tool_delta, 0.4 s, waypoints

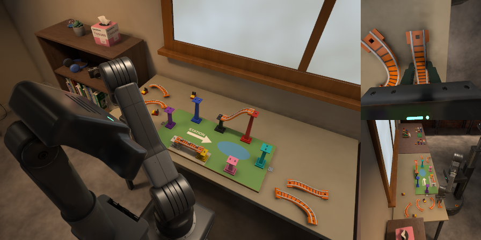R -293 892 863, -6 100 4, -55 0 -84, 28. Base. Camera 1706, -2 70 72, 100 2 0

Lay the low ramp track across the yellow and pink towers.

R503500489500501500472 B500501500
